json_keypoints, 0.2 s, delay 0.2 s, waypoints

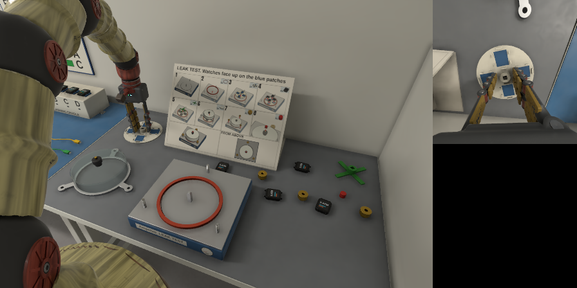R 617 505 810, 0 -1 -100, -35 94 0, 40. Base. Camera 66 -241 1393, 65 45 -61, 56 -83 -3
{"arm": {"points": [617.1, 506.0, 930.5, 627.0, 477.3, 810.6, 606.0, 533.5, 810.4]}, "base": [0.0, 0.0, 0.000]}

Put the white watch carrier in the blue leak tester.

{"arm": {"points": [616.8, 505.1, 930.6, 620.2, 496.2, 810.6, 613.2, 514.9, 810.7]}, "base": [0.1, 0.0, 0.000]}
